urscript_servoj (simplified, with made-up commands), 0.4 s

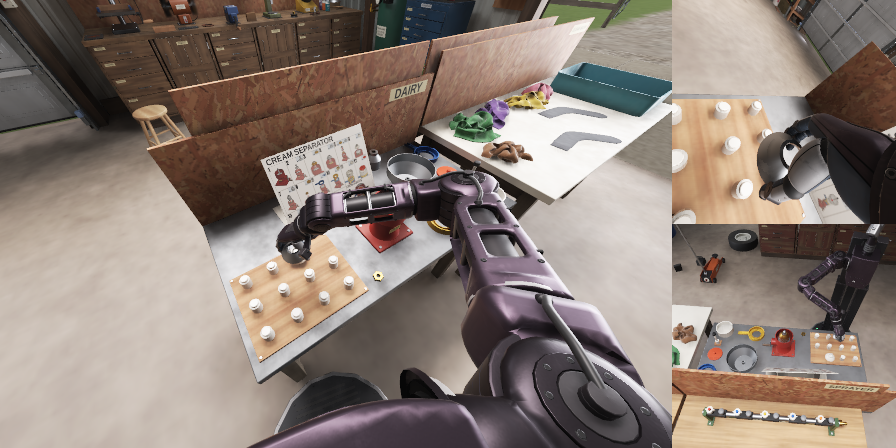R joints 76 37 -97 108 58 -50 31, 471 -22 163, -5 -6 -100, 65 76 -8, 57, tips 13 4 105, 20 76 105, 5 71 105, -9 36 47, -18 35 42. Torso joints 693. Base. Head -18 50. Camera 125 -25 679, 61 -20 -77, -31 -95 0
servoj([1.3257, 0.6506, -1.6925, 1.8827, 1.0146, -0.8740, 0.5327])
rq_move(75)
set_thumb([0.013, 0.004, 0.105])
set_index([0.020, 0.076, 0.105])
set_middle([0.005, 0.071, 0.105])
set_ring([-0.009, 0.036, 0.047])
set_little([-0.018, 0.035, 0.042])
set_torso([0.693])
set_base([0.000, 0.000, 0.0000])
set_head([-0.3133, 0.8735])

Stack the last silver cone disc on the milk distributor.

servoj([1.4129, 0.8651, -1.6828, 1.8467, 1.2402, -0.8345, 0.3033])
rq_move(121)
set_thumb([0.014, 0.015, 0.105])
set_index([0.019, 0.069, 0.106])
set_middle([0.005, 0.070, 0.105])
set_little([-0.018, 0.034, 0.043])
